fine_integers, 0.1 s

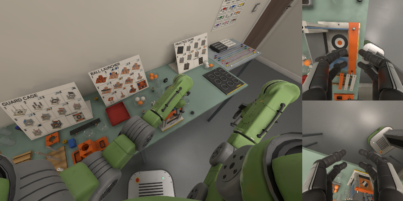R 343 -483 257, 0 -1 -100, -76 65 0, 29, tips 19 -23 146, 18 23 147, -18 23 147, -18 -23 147. L 484 -182 179, 0 -1 -100, -89 -46 0, 26, tips 18 22 146, 18 -21 147, -18 -21 147, -18 21 146. Base. Camera 106 -7 831, 58 -4 -81, -6 -100 0
34277,-48294,25677,13123,-28473,115,2941,1867,-2270,14638,1842,2270,14669,-1842,2300,14663,-1842,-2296,14667,48403,-18173,17860,26777,-16276,61,2646,1828,2158,14612,1842,-2089,14668,-1842,-2106,14651,-1842,2129,14640,0,0,0

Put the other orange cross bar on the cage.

38546,-43178,24469,14615,-27784,-24,2959,1798,-2329,14700,1842,2267,14674,-1842,2340,14618,-1842,-2298,14724,48223,-16683,18972,26789,-16282,-3,3056,1828,2323,14614,1842,-2338,14668,-1842,-2271,14650,-1842,2315,14639,2,-9,0
